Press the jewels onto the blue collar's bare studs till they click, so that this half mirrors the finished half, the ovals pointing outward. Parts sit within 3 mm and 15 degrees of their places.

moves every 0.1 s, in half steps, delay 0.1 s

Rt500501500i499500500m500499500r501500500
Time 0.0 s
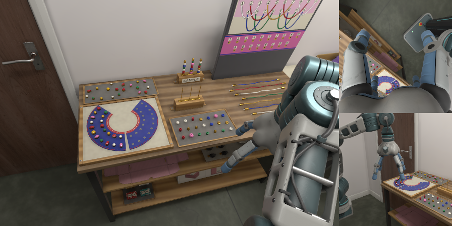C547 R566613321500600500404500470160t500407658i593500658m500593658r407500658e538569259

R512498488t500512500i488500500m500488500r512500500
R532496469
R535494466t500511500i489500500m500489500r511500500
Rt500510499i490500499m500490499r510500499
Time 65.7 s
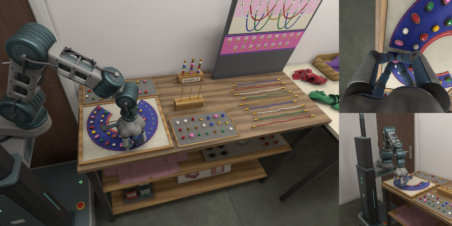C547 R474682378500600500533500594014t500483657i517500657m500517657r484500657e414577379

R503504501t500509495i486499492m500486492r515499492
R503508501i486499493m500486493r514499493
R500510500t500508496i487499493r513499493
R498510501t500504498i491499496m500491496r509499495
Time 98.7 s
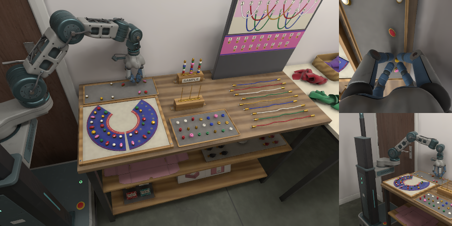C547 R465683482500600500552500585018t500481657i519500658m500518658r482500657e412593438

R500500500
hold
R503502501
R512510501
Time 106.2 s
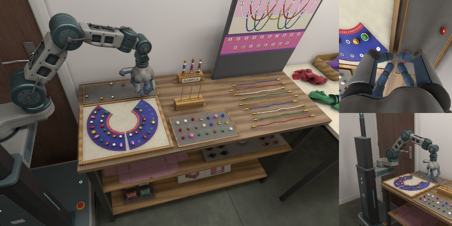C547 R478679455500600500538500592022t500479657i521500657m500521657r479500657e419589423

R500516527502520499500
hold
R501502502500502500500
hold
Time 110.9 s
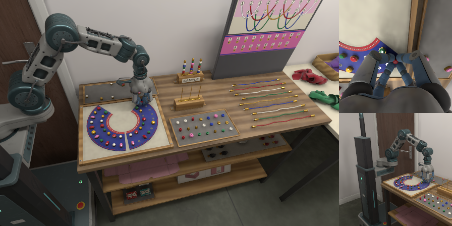C547 R478684439501600500551499586012t500484657i516500656m500515656r485500656e419585414

Rt500506497i489500495m500490495r510500495
Rt500505497i492500496m500492496r508500496
R501504502t500502499i497500499m500497499r503500499
R498488501t500499500i501500500m500501500r499500500
R496474502m500501500r499500500
R490462503t500499500i501500500m500501500
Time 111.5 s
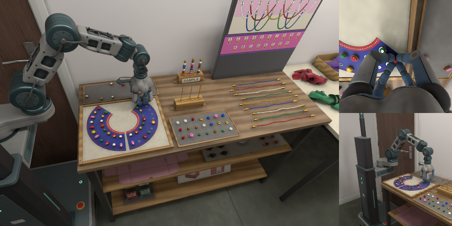C547 R478682439500600500551500586012t500484656i516500656m500515656r485500657e418585414

R470470508t500498501m500502501r498500501
R444484513t500498501i502500501m500502501r498500501
R419494521498498501500m500502501r498500501
R400498523
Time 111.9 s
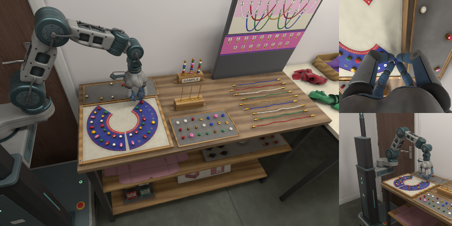C547 R469677441501600500551499586016t500482657i517500657m500517657r483500657e412581414

R392504525t500499500r498500500
R394510524m500501500
R406514521
R420518518
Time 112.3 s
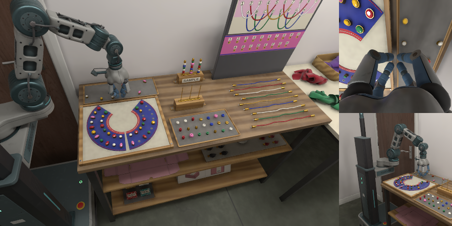C547 R447679446501600500551500586018t500481657i518500657m500518657r481500657e398574415

R442520514
R462518509
R482512504
hold
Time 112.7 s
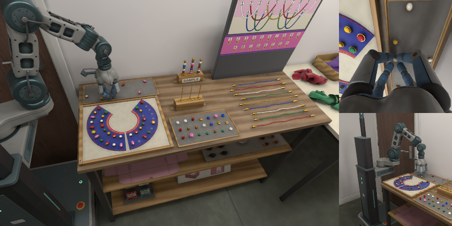C547 R436682449500600499551500586019t500481657i518500657m500519657r481500657e391572416

hold
hold
R507502501t500504500i496500500m500496500r504500500
R512506501503500501500
R514510502t500504500i495500500m500496500r504500500
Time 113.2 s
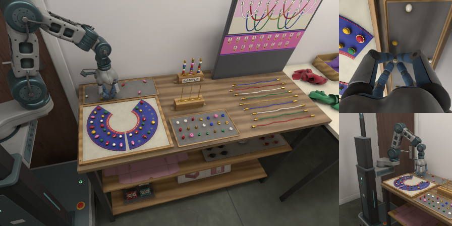C547 R436683449500600500551500586018t500482657i518500657m500518657r481500657e391572417

R514512502t500501499i498500499m500499499r502500499
R510512502t500504498i494500497m500494497r506500497
R503510501t500501499i498500499m500498499r502500499
R498506505t500504498i493500497m500493497r507500497
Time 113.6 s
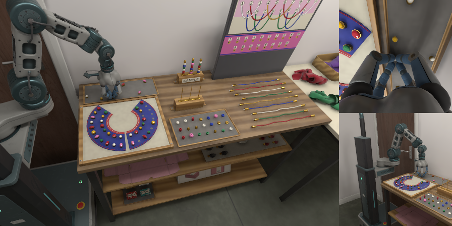C547 R439685450500600501551500586010t500486656i513500656m500514656r486500656e394573418

R494502512t500507497i489500495m500489495r511500495
R494500516t500508496i487500493m500488493r512500493
R496500515t500503499i494500497m500494497r506500497
R498500510t500499501i497500499m500497499r501500500
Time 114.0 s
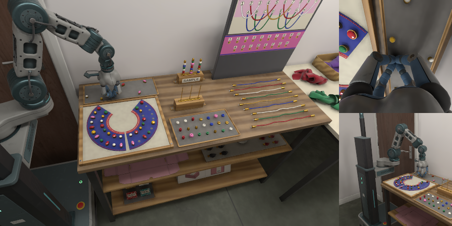C547 R438686452500600501551500586001t500491654i510500655m500510655r491500654e394574419

hold
hold
Rt500497501i501500500m500501500r497500501
Rt500499500i498500499m500499499r499500500
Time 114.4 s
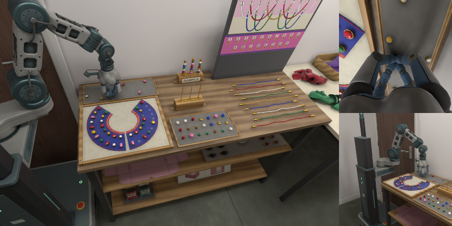C547 R438686453500600501551500586004t500489656i510500656m500511656r490500655e394574420

Rt500498501i501500500m500501500r498500501
R501500497t500496501i504500501m500503501r495500502
Rt500494501i507500501m500506501r493500502
Ri507500501
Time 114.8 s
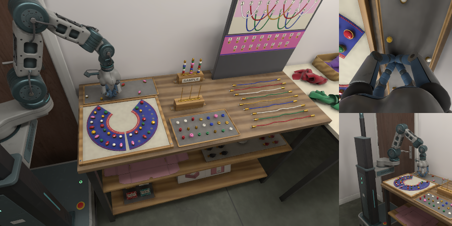C547 R438686453500600501551500586009t500486657i512500656m500514656r488500656e394574420

hold
Rr498500500
hold
R500504500
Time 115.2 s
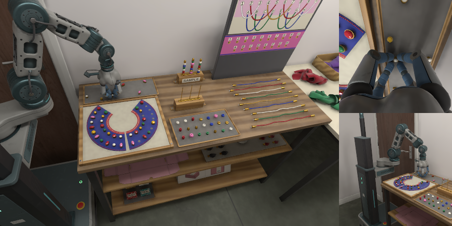C547 R438686452500600501551500586018t500481657i519500657m500519657r482500657e394574420

R500508500
R500510500
hold
R498504501
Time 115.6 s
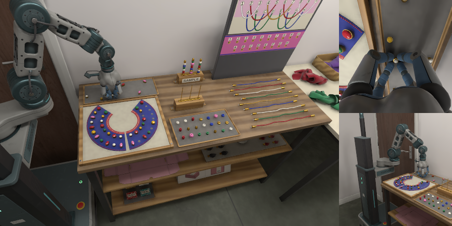C547 R438687452500600501551500586019t500481657i519500657m500519657r481500657e395574420

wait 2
Rt500504500i495500500m500496500r504500500
hold
Rt500504500m500496500r504500500
Rt500504500i495500500m500495500r504500500
Rt500504500i495500500r504500500
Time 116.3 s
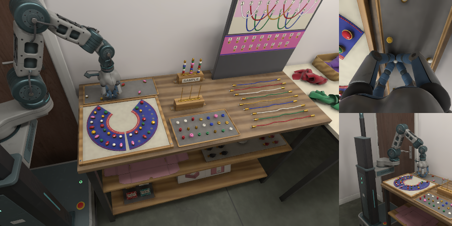C547 R438687453500600501551500586012t500485657i515500657m500516657r484500657e395574420

Rt500499500i499500500m500499500r501500500
Rt500500499i498500499m500498499r501500499
hold
R499500498i499500499
R499492498m500499499
R501480497
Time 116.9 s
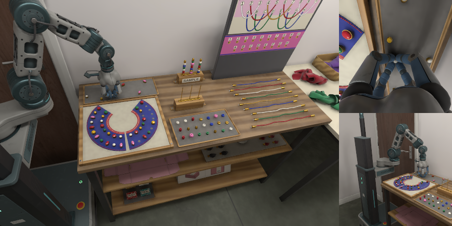C547 R438687453500600501551499586010t500485657i514500658m500514658r485500657e395574420

R503464496500496500500i498500499e488492479
R510458484500494500500m500498499
R521462465500490500500
R534472446500488500500
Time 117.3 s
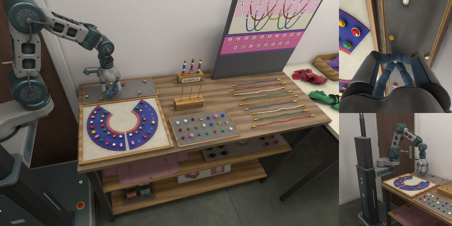C547 R439681451500600501549500587011t500485657i515500658m500515657r485500657e393572416

R545486427500488500500
R550498414500488500500
R551502411498488501500
R550500414498488501500
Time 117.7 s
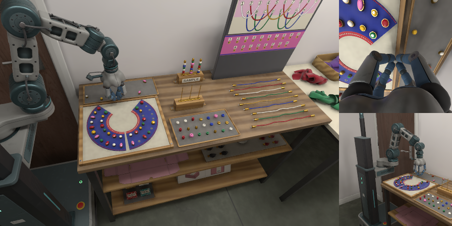C547 R448677437500600501541499591011t500485657i515500658m500515657r485500657e395572408

R550500414500490500500
R552500413499490498500
R552500413499488498500
R553500415500488500500
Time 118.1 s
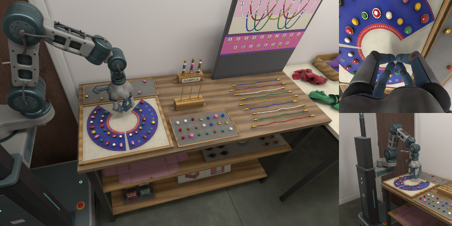C547 R459677418499600501533500594011t500485657i515500658m500515657r485500657e401573400

R552500413500488500500
R551500411499488498500
R550500414499488498500
R548502419500490500500
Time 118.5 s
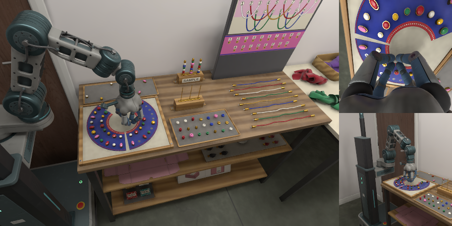C547 R470677400499600501524500597011t500485657i515500658m500515657r485500657e409575391

R543504428500490500500
R531508445499488498500
R522510463499488498500
R512514479499490498500
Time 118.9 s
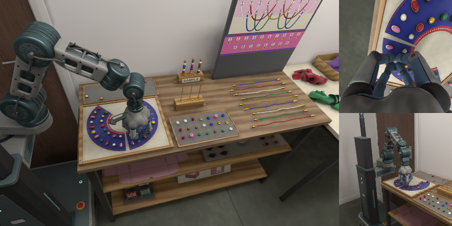C547 R479678384499600501516499599011t500485657i515500658m500515657r485500657e416579383

R505520491
R500518500
hold
R500502500
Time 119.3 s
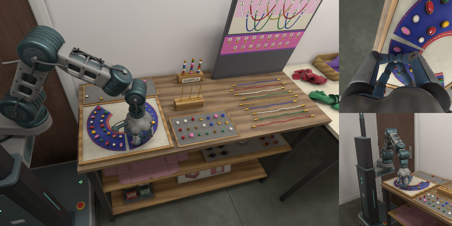C547 R480682382500600500511500599011t500485657i515500658m500515657r485500657e418580382

hold
hold
R500506500t500503499i494499497m500494497r506499497
R500510500t500507497i489499494m500489494r511499494
R500512500t500509496i485499492m500485492r515499492
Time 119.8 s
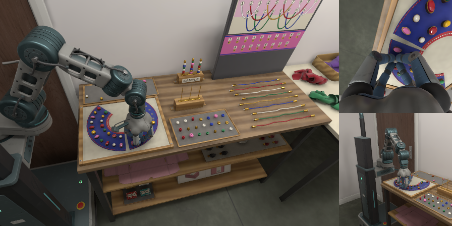C547 R481682382500600500511500599010t500485657i514500657m500514657r485500657e419580382

R500510500t500508496i485499492r513499493
R500516500i485499492r512499494
R500520500i486499492r512499494
Ri486499492r512499494
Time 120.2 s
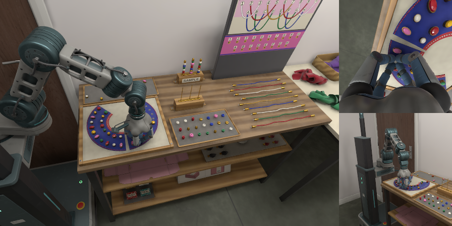C547 R480684382500600500511500599007t500487656i513500657m500513656r487500656e419581382

Rt500508496
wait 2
R503504501t500504498i493500497m500493497r506500497
R501488502t500499500i500500501m500499500r501500500
R499474503498502501500t500498500i502500500m500502500r498500500e487492495
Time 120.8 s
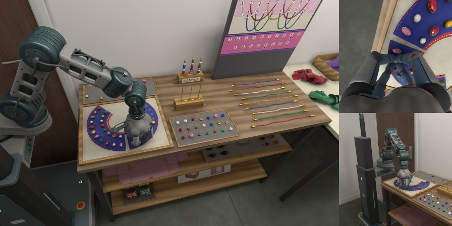C547 R480684382500600500511500599007t500487656i514500657m500513657r487500656e419581382

R492462506500504500500t500497500i503500500m500503500r496500500e481486498
R476472518500508500500t500496501i504500500m500505501e472482507
R458484538500508500500t500496501i504500500r496500501
R438494556500508500500m500503500r497500501
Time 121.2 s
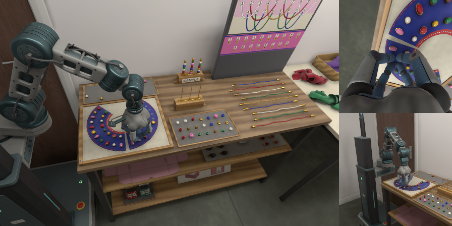C547 R477678385500600500515500599013t500484657i516500657m500516657r484500656e415578382

R423498566500510500500m500502500
R416500571501510502500r498500501
R416500571501510502500i501500501
R416500571501510502500t500499500
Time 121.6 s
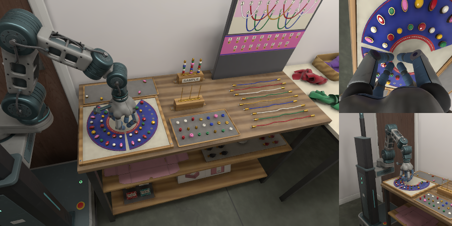C547 R461677398500600500522500598018t500482657i518500657m500518657r482500657e403573388

R415500574501508502500
R415500574501508502500
R416500571499510503500
R416500571498510501500
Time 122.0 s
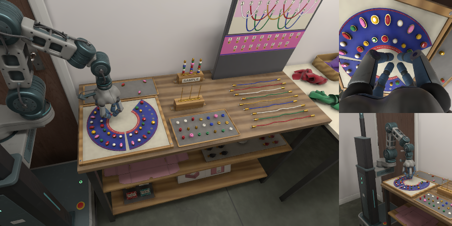C547 R443677414500600500529500596019t500481657i519500658m500519657r481500657e389570394

R416500571500508500500
R416500571501508502500
R420500569501510502500
R435502558501508502500
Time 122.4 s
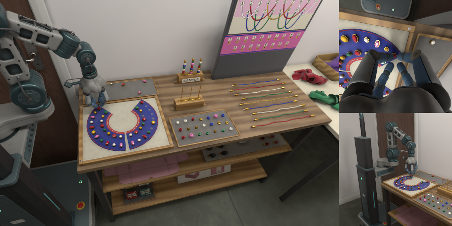C547 R425677429500600500535500594019t500481657i519500658m500519657r481500657e376569399

R448504545501506502500
R457506536501504502500e490500503
R458508538501504502500e515500484
R451512541501506502500e528498480
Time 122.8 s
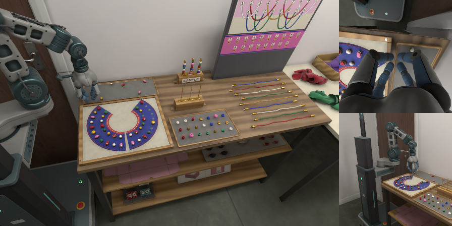C547 R414678439500600500540500592019t500481657i519500658m500519657r481500657e370569401

R447516543500508500500e528498493
R456518537500510500500e521498508
R472518525503510501500e517500512
R487512511
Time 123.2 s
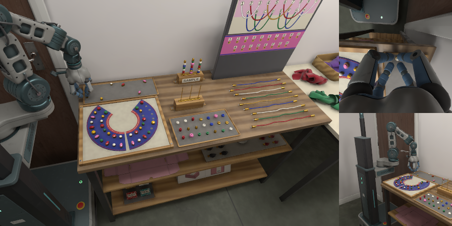C547 R404682447500600499545501589019t500481657i519500658m500519657r481500657e376569400

R496504502
hold
hold
hold
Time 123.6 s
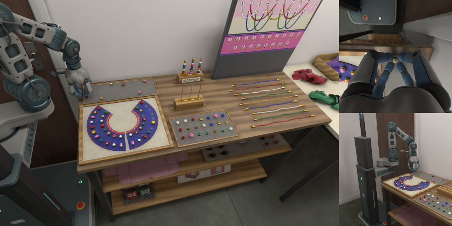C547 R403683447500600500547500588019t500481657i519500658m500519657r481500657e377569401

R501500502i498500499m500499500r501500500
R506502504498500501500t500504500i494500499m500496500r505500500
R512506503i494500500
R515510504t500504500m500496500r505500500e520502510
R514512502t500501499i499500499m500498499r502500499e521502508
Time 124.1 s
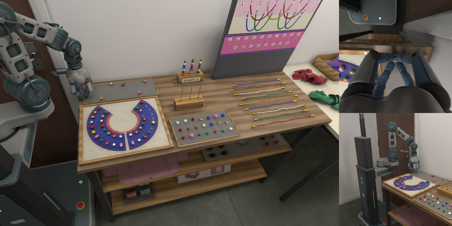C547 R405683448499600500547501589014t500483657i515500657m500516657r484500657e378569403

R509512500t500504498i494500497m500493497r507500497e516502506
R503510501t500501500i497500499m500498499r503500499e511502504
R506506499t500504499i492500497m500493497r507500497e512502501
R516502497t500507497i488500494m500489494r511500494e513500498
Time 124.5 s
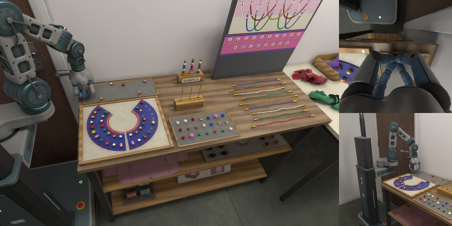C547 R406686448499600500546501589007t500486656i512500656m500512656r489500656e382569404

R520500495t500506497i490500495m500491495r509500495e514502498
R518500496t500497501i502500501m500503501r497500501e513502496
R512500497t500497501i498500499m500499499r501500499
Rt500500501i495500498m500495498r505500498
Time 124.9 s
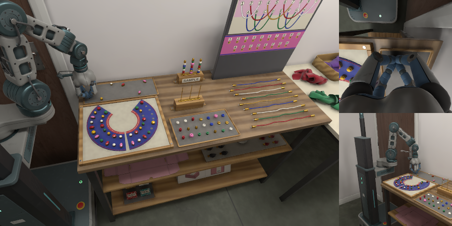C547 R410686448499600500547501588003t500490655i510500656m500512656r490500656e384570404

Rt500502499
hold
hold
R498500501t500499500i499500498m500498498r502500498
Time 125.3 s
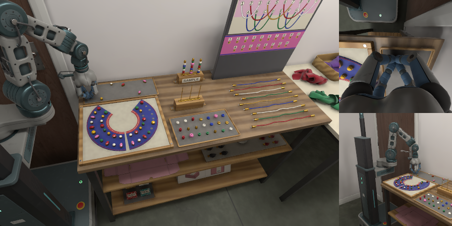C547 R411686447499600500547501588005t500489655i510500656m500512656r490500656e385570404

Rt500495501i504500500m500503500r496500500
R498500501t500493502i508500501m500506501r492500501e505500496
Ri508500502m500506502e505502493
Ri506500501r494500501
hold
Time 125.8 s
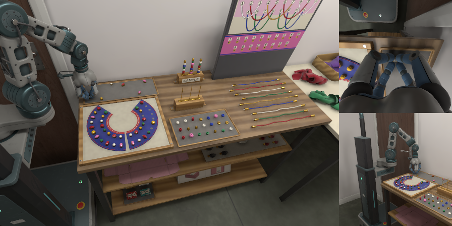C547 R410686447499600500547501589015t500482657i516500657m500517657r484500657e385570403

R498502501m500501500
R500504500
R500508500
R500510500
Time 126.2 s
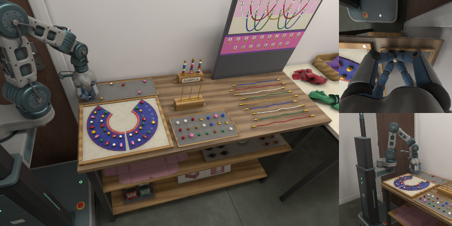C547 R410686447499600500547501588018t500482657i519500657m500519658r481500657e386570403

hold
hold
Rt500505500i495500500m500496500r504500500
hold
Rm500495500r504500500
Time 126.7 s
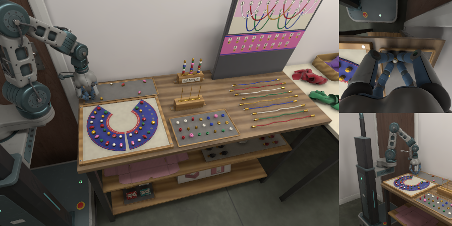C547 R410687448499600500547500589017t500482657i518500657m500518657r481500657e386570404

Rt500505500i495500500m500495500r504500500
Rt500499500i495500500m500501500r504500500
Rt500501500i499500500m500499500r501500500
Rt500501499i499500499m500497499r502500499
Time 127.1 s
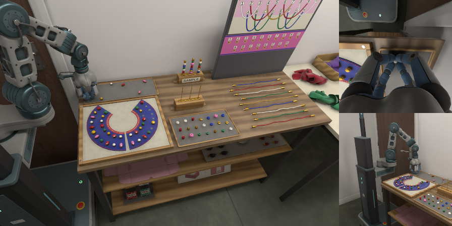C547 R410687448500600500547500589011t500486658i514500658m500516658r485500658e386570404

R500498500
R500488500m500497499
R504470498i498500499e495496476
R509458496e493494468
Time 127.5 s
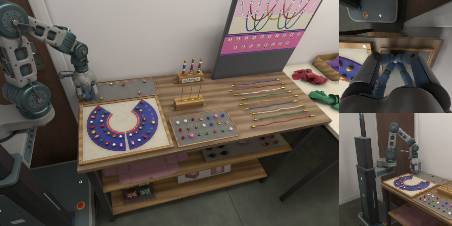C547 R410685448499600500547501589010t500486658i514500658m500515658r485500658e385570403

R529460486e499496470
R550468480
R575480471
R593492462499500498500
